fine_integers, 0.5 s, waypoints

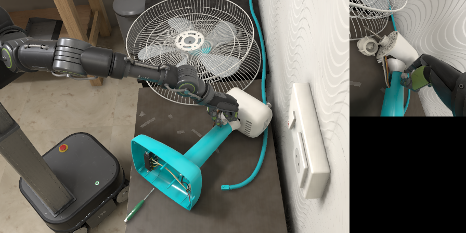R 396 -664 110, -19 -22 -96, 91 -41 -9, 12, tips 17 31 113, 19 69 113, 6 49 67, -12 48 59, -26 45 54. Camera -128 -1172 1102, 34 51 -79, 72 -69 -13
39565,-66369,10991,25311,16627,-4371,1175,1704,3121,11271,1860,6922,11295,635,4910,6651,-1189,4755,5912,-2633,4465,5417

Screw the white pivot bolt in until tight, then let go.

39442,-66107,10640,16943,22139,-4316,1273,1624,3020,11348,1855,7004,11298,635,4910,6951,-1189,4655,6312,-2632,4364,5693
